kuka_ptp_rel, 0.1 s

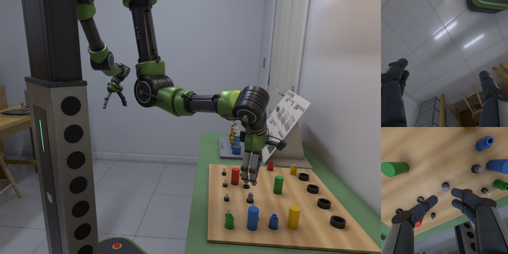R joints 83 4 92 40 -100 87, 196 -609 91, 0 0 -100, -97 -26 0, 24, tips 0 -21 145, 12 20 147, -12 20 147. L joints 41 32 53 -27 -115 -46, 442 593 98, 0 0 -100, -100 0 0, 126, tips 0 75 145, 12 -74 147, -12 -74 147. Torso joints 765. Base. Camera -451 -983 433, 69 68 -26, 70 -71 2

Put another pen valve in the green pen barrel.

R: PTP_REL {A1 -0.02, A2 0.02, A3 -1.67, A4 -0.15, A5 1.28, A6 -1.06}
R: GRIP(13.2)
